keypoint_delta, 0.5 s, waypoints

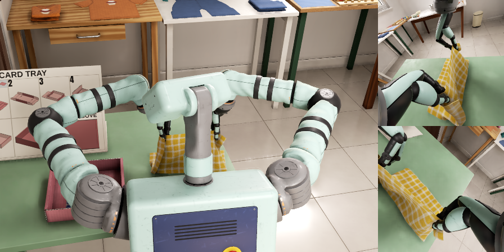R 113 858 1179, 1 87 -50, -19 49 85, 0, tips 13 33 106, 19 40 105, 2 39 106. L -54 849 1149, 12 90 -43, -59 -29 -76, 0, tips 13 -33 105, 18 -42 106, 3 -38 105. Base. Camera 972, 2 57 82, 100 -3 0

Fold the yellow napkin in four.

R502520521498490486499492485t501516494i498491497m502495497 L498532534510482476508486476t501488496i499508497m500502499
